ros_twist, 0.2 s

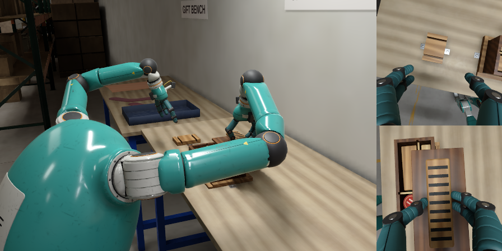R 580 -73 138, 12 31 -94, 94 -35 0, 42, tips 0 -29 145, 12 30 146, -12 30 146. L 548 328 142, 34 -6 -94, -19 -98 -1, 100, tips 0 60 146, 12 -58 147, -12 -58 147. Base. Camera -321 -954 594, 57 76 -31, 79 -61 -4

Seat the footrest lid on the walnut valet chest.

right_twist: {linear: {x: -0.006, y: 0.033, z: 0.000}, angular: {x: 0.01, y: -0.02, z: 0.04}}
right_gripper: {position: 0.027}
right_thumb: {thumb_x: 0.000, thumb_y: 0.000, thumb_z: 0.000}
right_index: {index_x: 0.000, index_y: 0.000, index_z: 0.000}
right_middle: {middle_x: 0.000, middle_y: 0.000, middle_z: 0.000}
left_twist: {linear: {x: 0.000, y: 0.000, z: 0.000}, angular: {x: 0.00, y: 0.00, z: 0.00}}
left_gripper: {position: 0.101}
left_thumb: {thumb_x: 0.000, thumb_y: 0.000, thumb_z: 0.000}
left_index: {index_x: 0.000, index_y: 0.000, index_z: 0.000}
left_middle: {middle_x: 0.000, middle_y: 0.000, middle_z: 0.000}
cmd_vel: {linear: {x: 0.000, y: 0.000}, angular: {z: 0.00}}
